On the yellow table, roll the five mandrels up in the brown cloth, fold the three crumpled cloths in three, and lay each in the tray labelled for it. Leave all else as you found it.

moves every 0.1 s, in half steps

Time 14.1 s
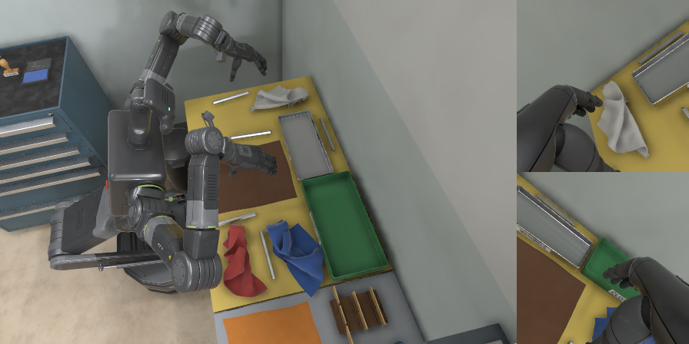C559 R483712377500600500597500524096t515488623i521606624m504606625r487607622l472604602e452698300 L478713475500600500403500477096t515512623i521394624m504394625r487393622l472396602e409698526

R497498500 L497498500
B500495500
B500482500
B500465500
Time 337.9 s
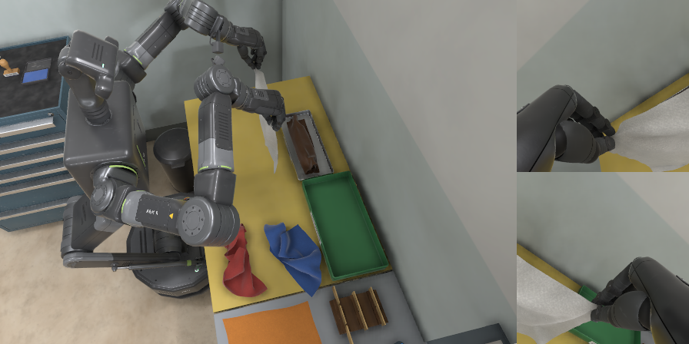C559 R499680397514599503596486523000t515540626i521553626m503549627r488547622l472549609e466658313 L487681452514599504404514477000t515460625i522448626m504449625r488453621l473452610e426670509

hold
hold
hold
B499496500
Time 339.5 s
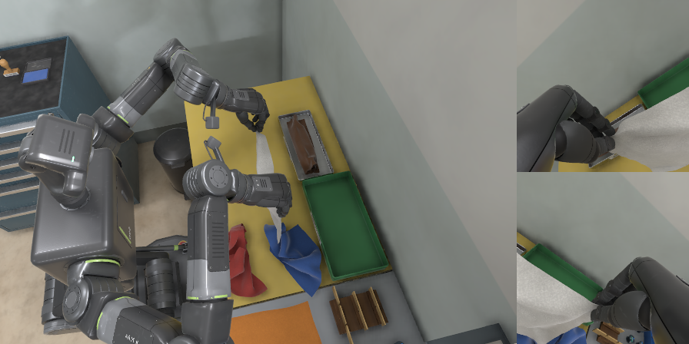C559 R500680332514599503596485523000t515540626i521553626m503549627r488547622l472549609e467658252 L488681387514599504404514477000t515460625i522448626m504449625r488453621l473452610e427670448

B488446500
B490456500
B492465500
B495475500
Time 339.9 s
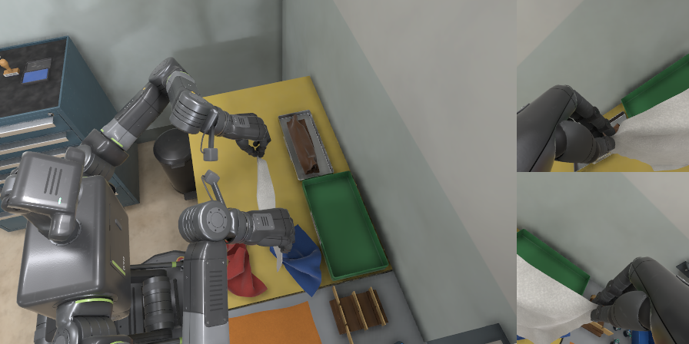C559 R501681315514599503596486523000t515540626i521553626m503549627r488547622l472549609e468658233 L489681370513599504404514477000t515460625i522448626m504449625r488453621l473452610e427670429

B497485500
hold
hold
hold
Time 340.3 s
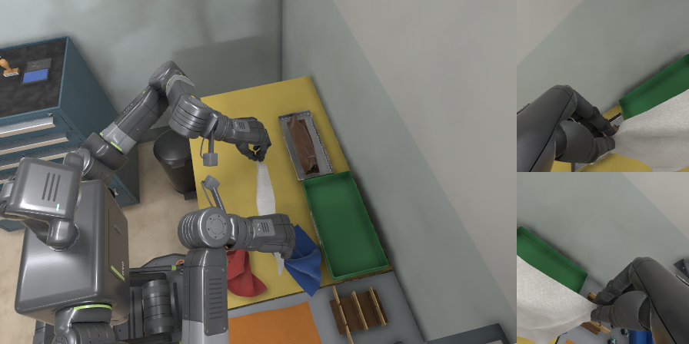C559 R501681312514599503596486523000t515540626i521553626m503549627r488547622l472549609e468658229 L489681367513599504404514477000t515460625i522448626m504449625r488453621l473452610e428670425

B500500500
hold
hold
hold
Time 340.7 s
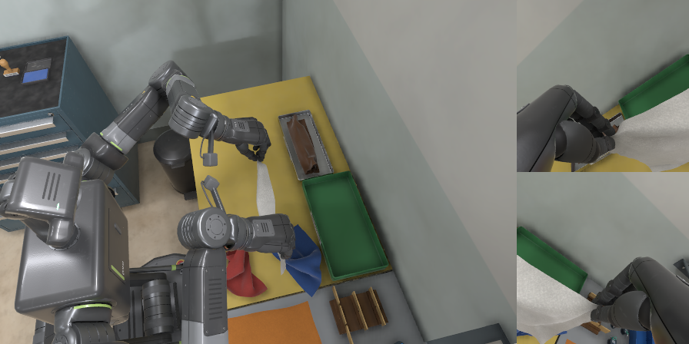C559 R501680312514599503596486523000t515540626i521553626m503549627r488547622l472549609e468658228 L489681367513599504404514477000t515460625i522448626m504449625r488453621l473452610e428670424

hold
hold
hold
hold
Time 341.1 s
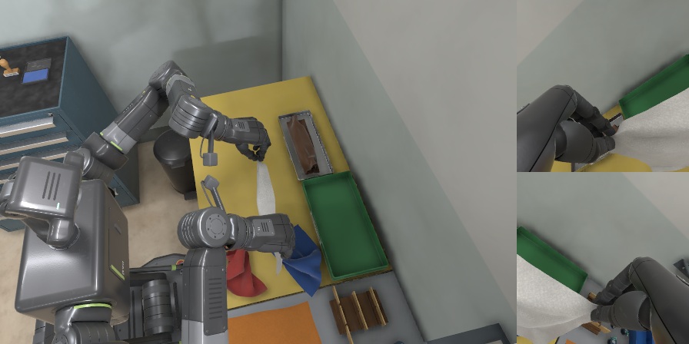C559 R501680312514599503596486523000t515540626i521553626m503549627r488547622l472549609e468658228 L489681367513599504404514477000t515460625i522448626m504449625r488453621l473452610e428670424

hold
hold
hold
hold
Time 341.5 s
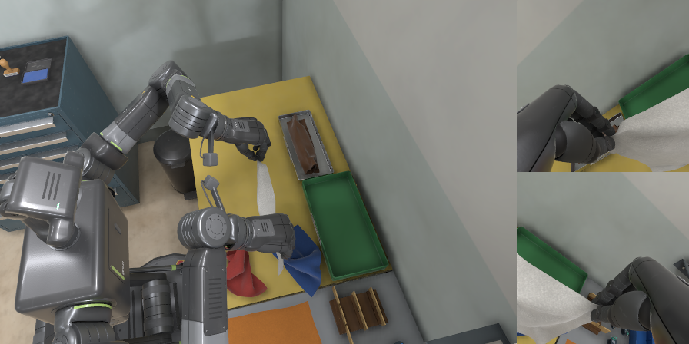C559 R501680312514599503596486523000t515540626i521553626m503549627r488547622l472549609e468658228 L489681367513599504404514477000t515460625i522448626m504449625r488453621l473452610e428670424

hold
hold
hold
hold
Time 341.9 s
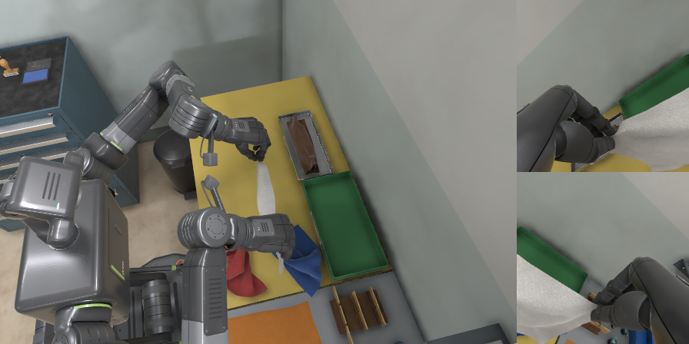C559 R501680312514599503596486523000t515540626i521553626m503549627r488547622l472549609e468658228 L489681367513599504404514477000t515460625i522448626m504449625r488453621l473452610e428670424

hold
hold
hold
hold
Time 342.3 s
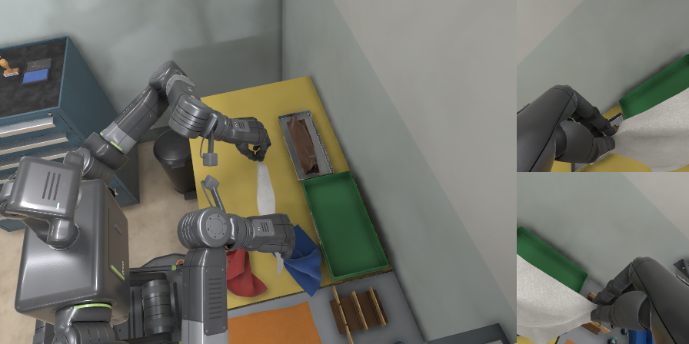C559 R501680312514599503596486523000t515540626i521553626m503549627r488547622l472549609e468658228 L489681367513599504404514477000t515460625i522448626m504449625r488453621l473452610e428670424

hold
hold
hold
hold
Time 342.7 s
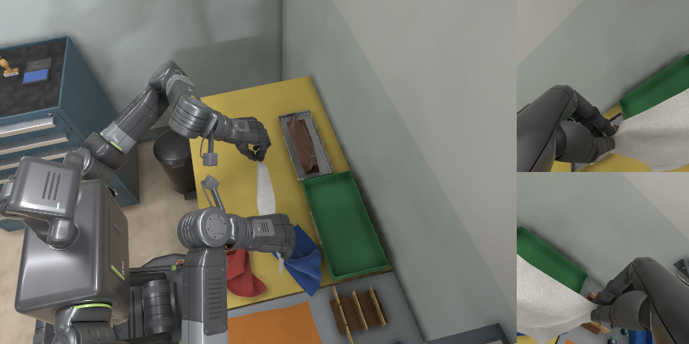C559 R501680312514599503596486523000t515540626i521553626m503549627r488547622l472549609e468658228 L489681367513599504404514477000t515460625i522448626m504449625r488453621l473452610e428670424

hold
hold
hold
hold
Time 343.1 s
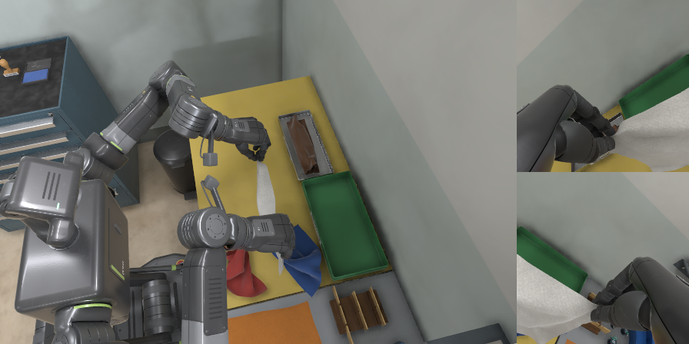C559 R501680312514599503596486523000t515540626i521553626m503549627r488547622l472549609e468658228 L489681367513599504404514477000t515460625i522448626m504449625r488453621l473452610e428670424

hold
hold
hold
hold
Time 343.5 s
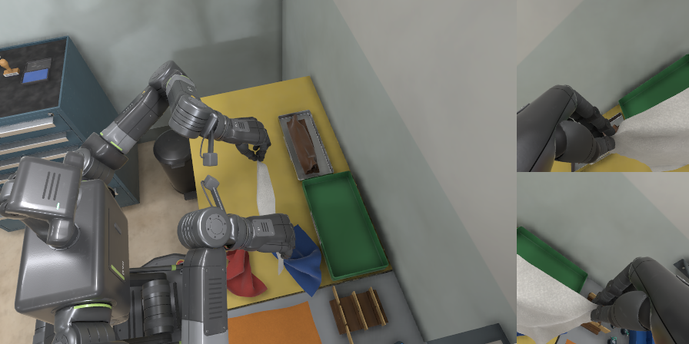C559 R501680312514599503596486523000t515540626i521553626m503549627r488547622l472549609e468658228 L489681367513599504404514477000t515460625i522448626m504449625r488453621l473452610e428670424

hold
hold
hold
hold
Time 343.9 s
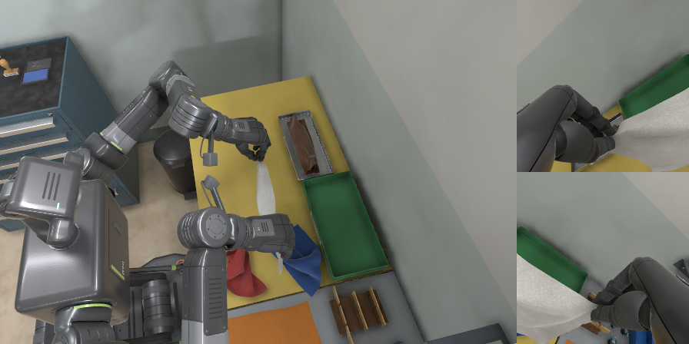C559 R501680312514599503596486523000t515540626i521553626m503549627r488547622l472549609e468658228 L489681367513599504404514477000t515460625i522448626m504449625r488453621l473452610e428670424

R504498501 L504500501
R511500503 L510500504
R517502503 L517502506
R521502504 L520502506
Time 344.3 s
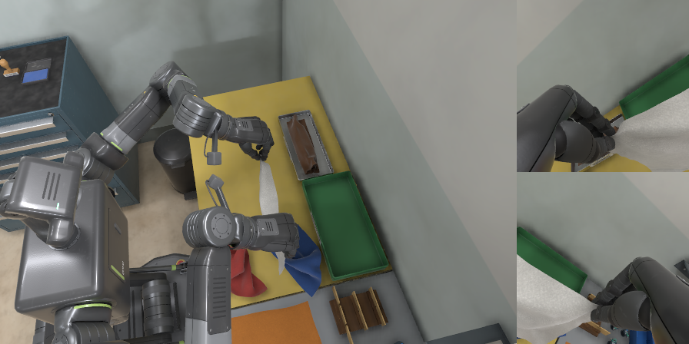C559 R503681312514599503596486523000t515540626i521553626m503549627r488547622l472549609e468658229 L491681368513599504404514477000t515460625i522448626m504449625r488453621l473452610e428670424

R527502504 L525504506
R531502506501500499500 L530504507500500497500
R534502506 L534506509
R538502507 L537506512500502497500
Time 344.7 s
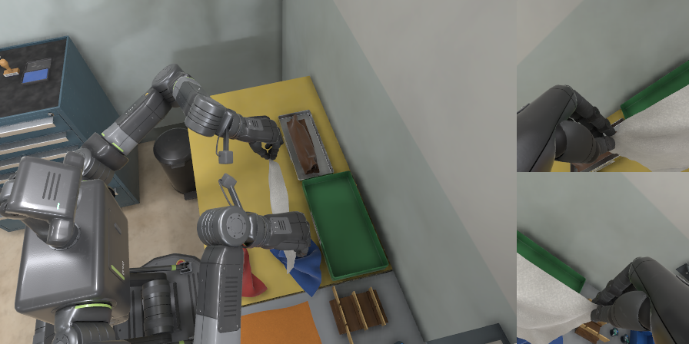C559 R510682313514599503596485523000t515540626i521553626m503549627r488547622l472549609e469660230 L498683369514599504404515477000t515460625i522448626m504449625r488453621l473452610e429672423

R542504509500500497500 L541508513
R545506509 L542508514
R545506509500502497500 L542508512500500497500
R544504507 L542506512
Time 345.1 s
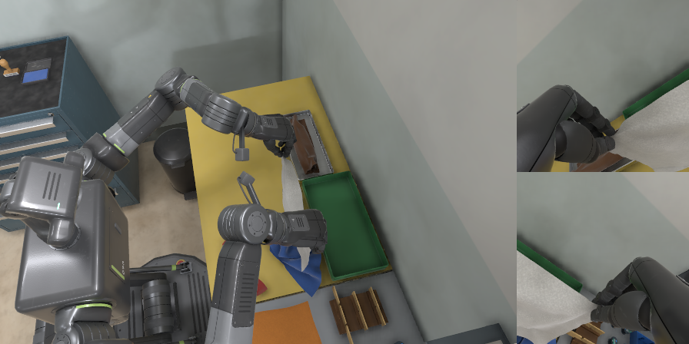C559 R518683315515599503596485522000t515540626i521553626m503549627r488547622l472549609e471661233 L505684372515599504404515478000t515460625i522448626m504449625r488453621l473452610e431674422

R542502509 L542506512
R541502507501500499500 L540506512500500497500
R538504507 L537506512
R532504507 L531506509500502497500e506502494
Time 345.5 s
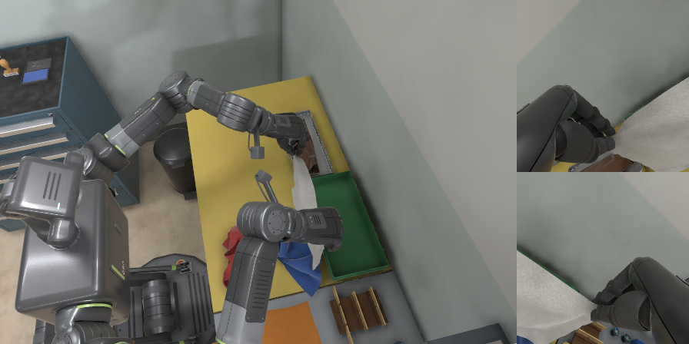C559 R527684317515599503596484522000t515540626i521553626m503549627r488547622l472549609e473663236 L514686374516599503404516478000t515460625i522448626m504449625r488453621l473452610e433675420

R528502506500500497500 L528504509
R524500504 L523502509
R520500503 L518502507
R514500503501502499500 L514502503
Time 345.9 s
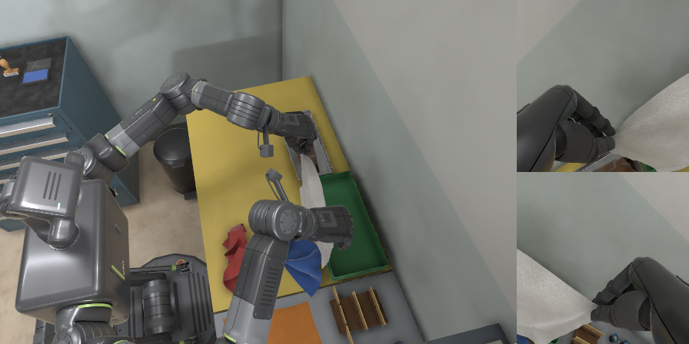C559 R532685318516599503596483522000t515540626i521553626m503549627r488547622l472549609e474664239 L519687376516599503404517479000t515460625i522448626m504449625r488453621l473452610e434675419

R507500501 L507500501
hold
hold
hold
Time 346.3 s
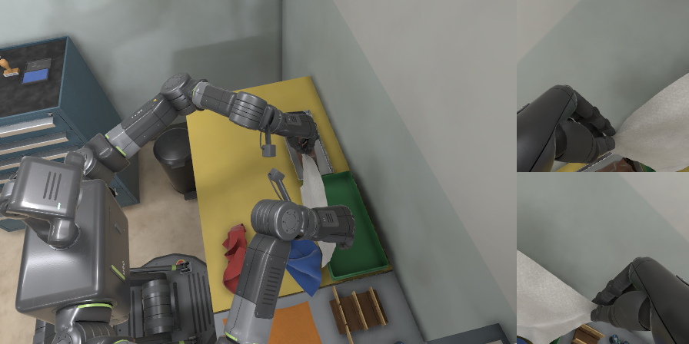C559 R533685318517598504596483521000t515540626i521553626m503549627r488547622l472549609e474664239 L520687376517599503404517479000t515460625i522448626m504449625r488453621l473452610e435676419

hold
hold
hold
hold
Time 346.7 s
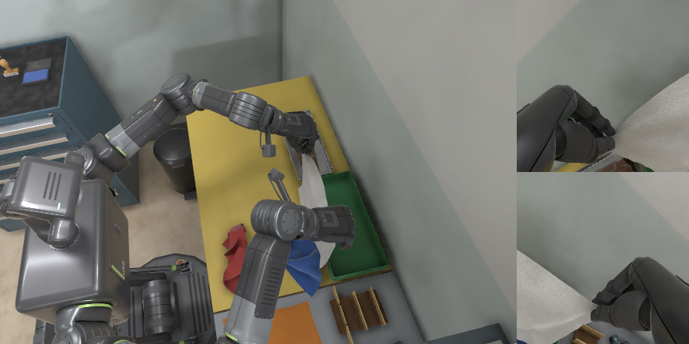C559 R533685318517598504596483521000t515540626i521553626m503549627r488547622l472549609e474664239 L520687376517599503404517479000t515460625i522448626m504449625r488453621l473452610e435676419

hold
hold
hold
hold
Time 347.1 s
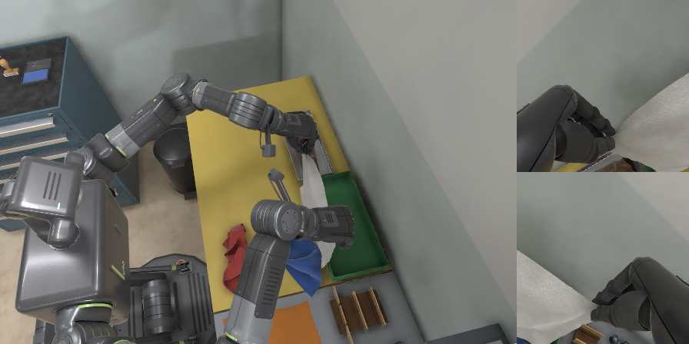C559 R533685318517598504596483521000t515540626i521553626m503549627r488547622l472549609e474664239 L520687376517599503404517479000t515460625i522448626m504449625r488453621l473452610e435676419

hold
hold
hold
hold
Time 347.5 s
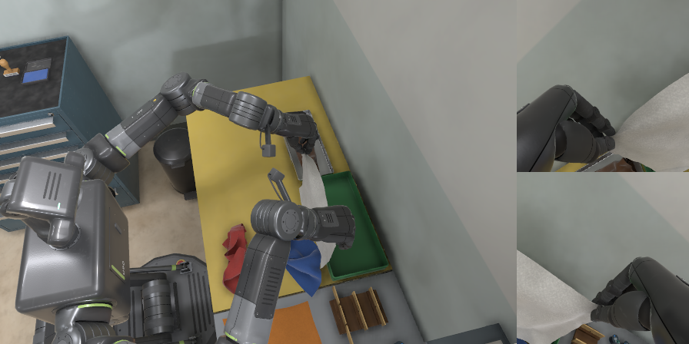C559 R533685318517598504596483521000t515540626i521553626m503549627r488547622l472549609e474664239 L520687376517599503404517479000t515460625i522448626m504449625r488453621l473452610e435676419

hold
hold
hold
hold
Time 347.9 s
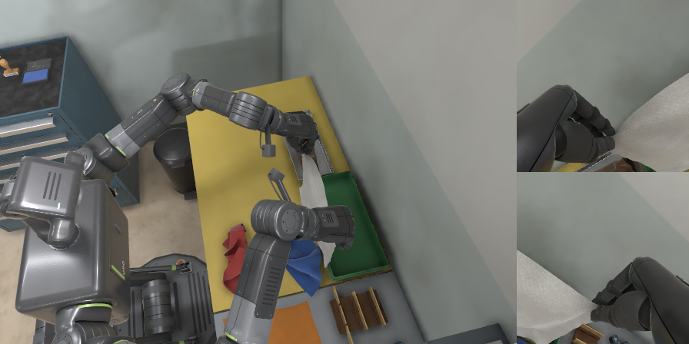C559 R533685318517598504596483521000t515540626i521553626m503549627r488547622l472549609e474664239 L520687376517599503404517479000t515460625i522448626m504449625r488453621l473452610e435676419

hold
hold
hold
hold
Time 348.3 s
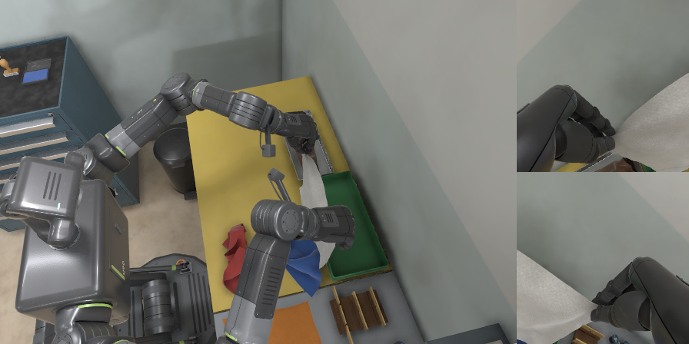C559 R533685318517598504596483521000t515540626i521553626m503549627r488547622l472549609e474664239 L520687376517599503404517479000t515460625i522448626m504449625r488453621l473452610e435676419

hold
hold
hold
hold
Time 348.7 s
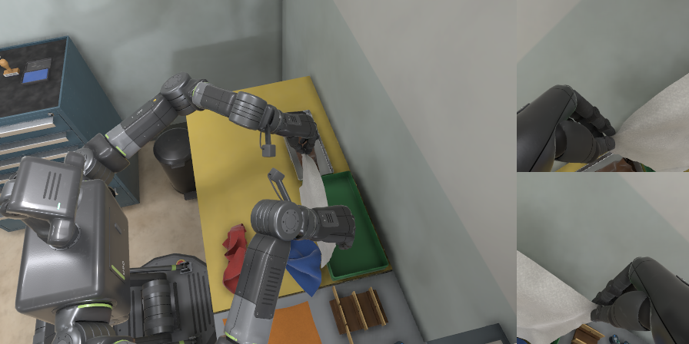C559 R533685318517598504596483521000t515540626i521553626m503549627r488547622l472549609e474664239 L520687376517599503404517479000t515460625i522448626m504449625r488453621l473452610e435676419

hold
hold
hold
hold
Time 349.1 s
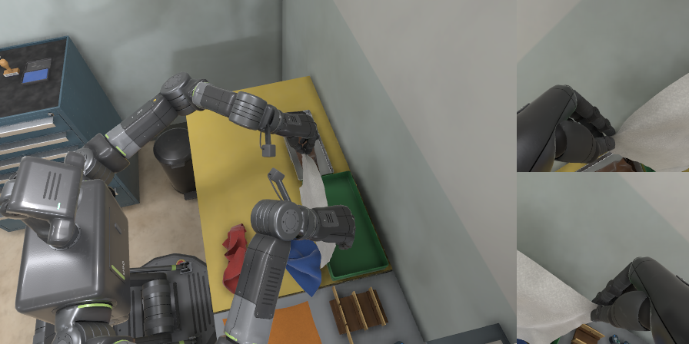C559 R533685318517598504596483521000t515540626i521553626m503549627r488547622l472549609e474664239 L520687376517599503404517479000t515460625i522448626m504449625r488453621l473452610e435676419

hold
hold
hold
hold
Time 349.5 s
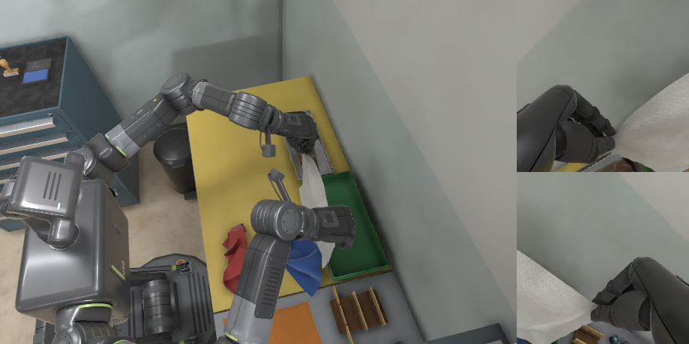C559 R533685318517598504596483521000t515540626i521553626m503549627r488547622l472549609e474664239 L520687376517599503404517479000t515460625i522448626m504449625r488453621l473452610e435676419

hold
hold
hold
hold
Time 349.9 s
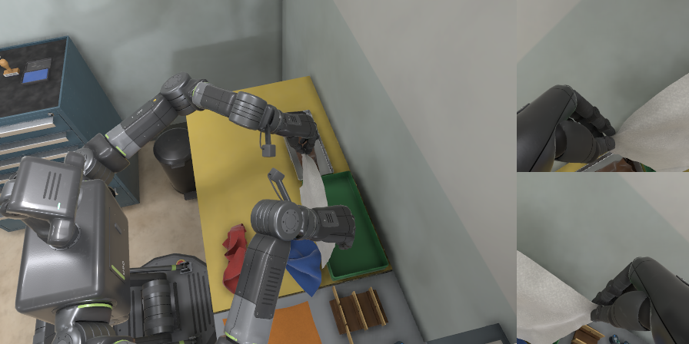C559 R533685318517598504596483521000t515540626i521553626m503549627r488547622l472549609e474664239 L520687376517599503404517479000t515460625i522448626m504449625r488453621l473452610e435676419

hold
hold
hold
hold
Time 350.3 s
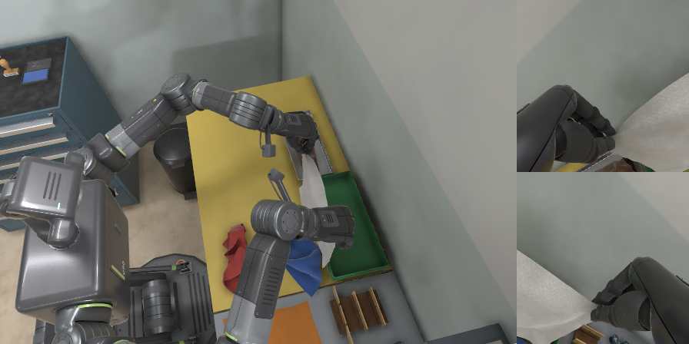C559 R533685318517598504596483521000t515540626i521553626m503549627r488547622l472549609e474664239 L520687376517599503404517479000t515460625i522448626m504449625r488453621l473452610e435676419

R501502499 L500502500
R503506500 L503506500501500499500
R504510499 L504510499
R507512499500498500500 L507512499
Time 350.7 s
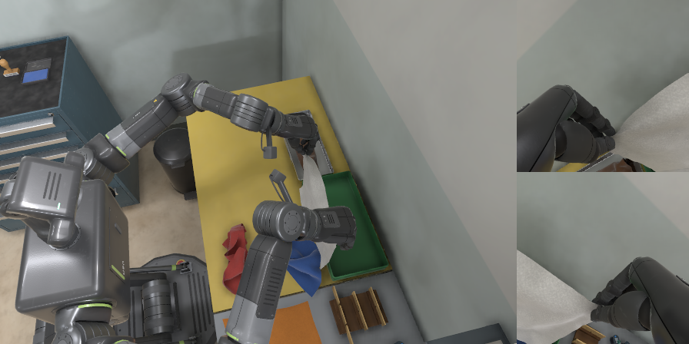C559 R534687318517599504596483521000t515540626i521553626m503549627r488547622l472549609e474664239 L521689376517598504404517479000t515460625i522448626m504449625r488453621l473452610e435676419

R510512499 L508512500
R511514500 L511514500
R514512503501500499500 L514512503
R516512504 L517512503500500497500
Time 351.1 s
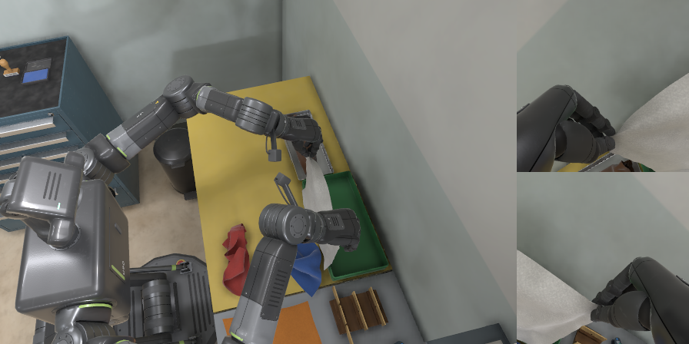C559 R536690318517598504596482522000t515540626i521553626m503549627r488547622l472549609e475666239 L524692376517598504404518479000t515460625i522448626m504449625r488453621l473452610e436678418

R523510506 L523512506
R527510507500500497500 L527512507
R530510507 L528510509500500497500
R527512507501500496500 L530510507501500496500
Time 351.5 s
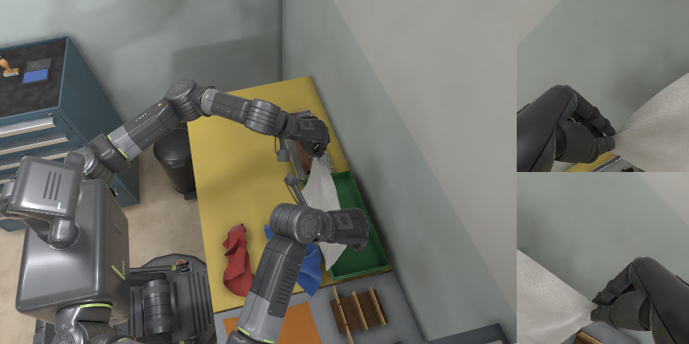C559 R542692320518598504596482522000t515540626i521553626m503549627r488547622l472549609e476668242 L529694377519598504404519479000t515460625i522448626m504449625r488453621l473452610e437680416

R527512507501500496500 L528512506
R525512506 L527512507501500496500
R528512506501500496500 L527512507
R527512507501500496500 L525512506501500496500
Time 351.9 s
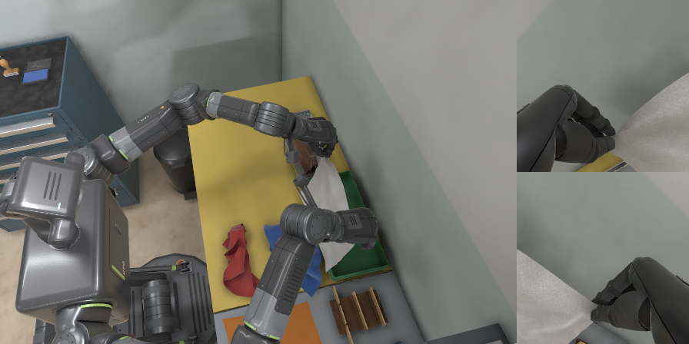C559 R547694321520598505595480522000t515540626i521553626m503549627r488547622l472549609e477670244 L534697379521598505405521479000t515460625i522448626m504449625r488453621l473452610e439681415

R527514507501500496500 L525512506501500496500
R525514506501500496500 L524514507501500496500e507504490
R523516506501500496500 L524516507500500494500
R523516506500500494500 L523516506
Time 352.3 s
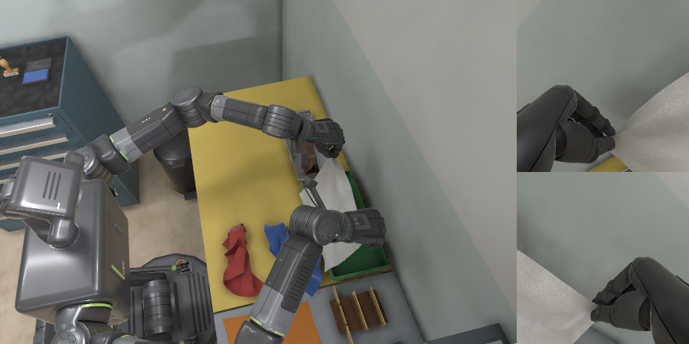C559 R553698322523597506595477522000t515540626i521553626m503549627r488547622l472549609e478672247 L540700380523597505405524479000t515460625i522448626m504449625r488453621l473452610e441682413

R523518506 L524518504501500496500
R525518506501500496500 L525516506501500496500
R523516506 L523518506
R518518504501500496500 L520516506500500497500
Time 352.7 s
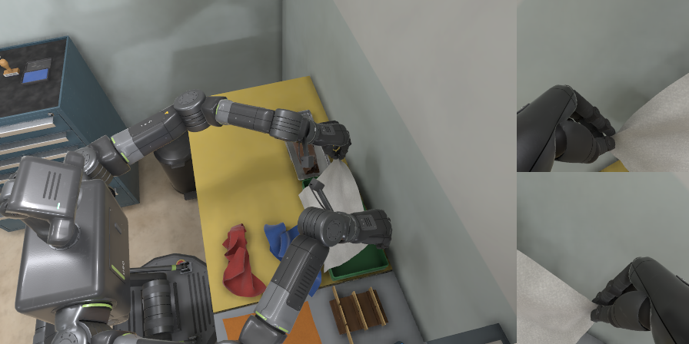C559 R558702324524597506594475522000t515540626i521553626m503549627r488547622l472549609e479674249 L545704381525597506406526479000t515460625i522448626m504449625r488453621l473452610e442684411

R516514504 L516516504500500497500
R514514503500502497500 L514512503501500496500
R511510503500500497500 L511510503
R510510501500500497500 L510508501
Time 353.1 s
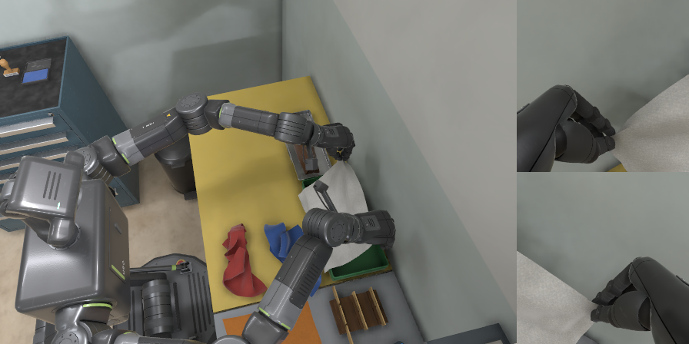C559 R561705324526596506594473522000t515540626i521553626m503549627r488547622l472549609e479676251 L549707382527596506406527479000t515460625i522448626m504449625r488453621l473452610e443686409

R508508503 L508508503500500497500
R506506503 L504508501
R501502501 L501504501
hold
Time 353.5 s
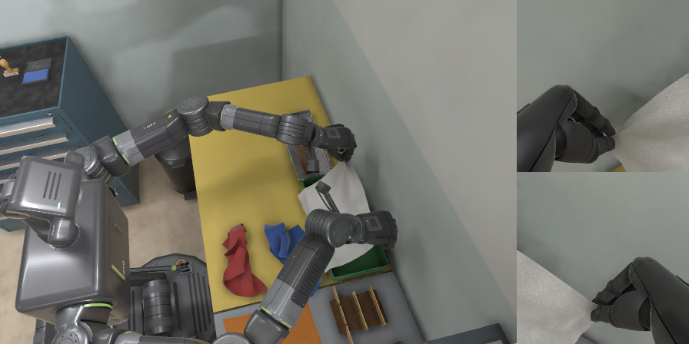C559 R562706325527596506594473522000t515540626i521553626m503549627r488547622l472549609e480677253 L550709383528596506406528479000t515460625i522448626m504449625r488453621l473452610e444687409

hold
hold
R499498499
hold
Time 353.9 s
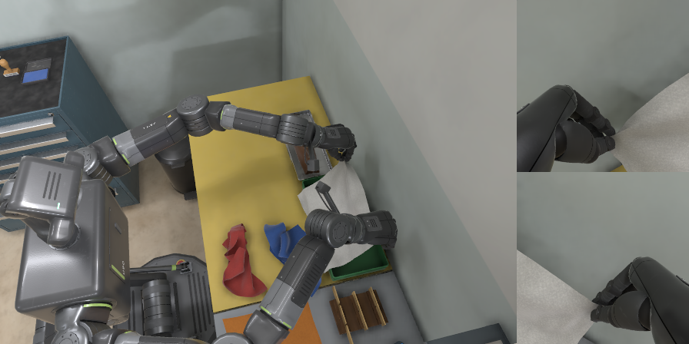C559 R563706325527596506594473522000t515540626i521553626m503549627r488547622l472549609e480677253 L550708382528596506406528480000t515460625i522448626m504449625r488453621l473452610e444687409

hold
hold
hold
hold
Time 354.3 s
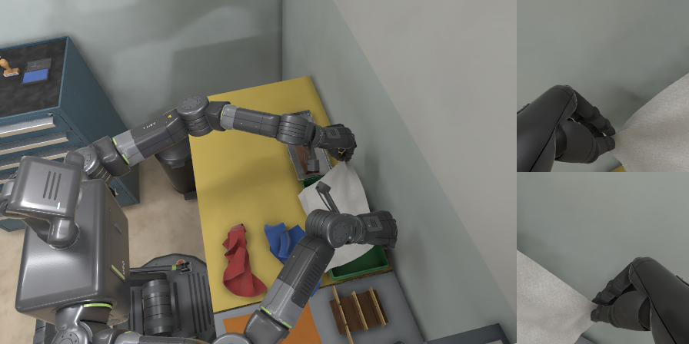C559 R563706325527596506594473522000t515540626i521553626m503549627r488547622l472549609e480677253 L550708382528596506406528480000t515460625i522448626m504449625r488453621l473452610e444687409

hold
hold
hold
hold
